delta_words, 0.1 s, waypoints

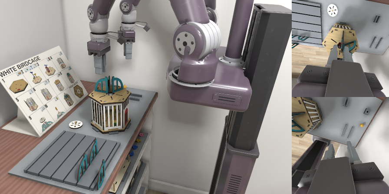R -72 355 1122, -1 100 0, -25 0 97, 39. L -170 361 922, -1 100 0, 31 0 95, 20. Base. Camera 625, 2 46 89, 100 -4 0

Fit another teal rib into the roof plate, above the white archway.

R near 1 ccw 1 L up 13 near 14 cw 4 tipright 1 B501499500
